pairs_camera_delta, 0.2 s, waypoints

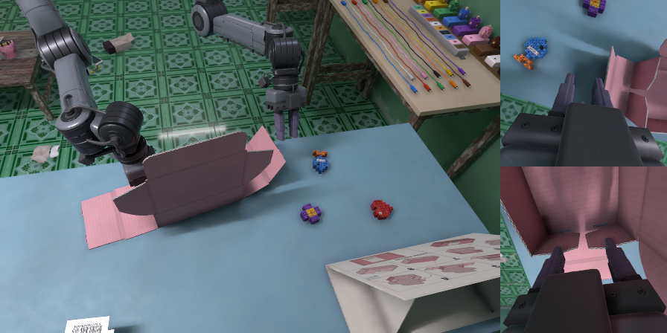R -258 47 776, -6 61 79, 43 73 -53, 65. L 100 -88 871, 7 92 39, -90 23 -38, 30. Base. Camera 748, 6 -61 -79

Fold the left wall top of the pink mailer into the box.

R: position x=+0 y=+5 z=+14 rotation rx=+1.4 ry=-0.2 rz=-0.1 grip=-1 | L: position x=-19 y=+24 z=+20 rotation rx=+0.5 ry=-3.0 rz=+2.9 grip=+25 | base forward=+0 left=+0 turn_left=+0.0
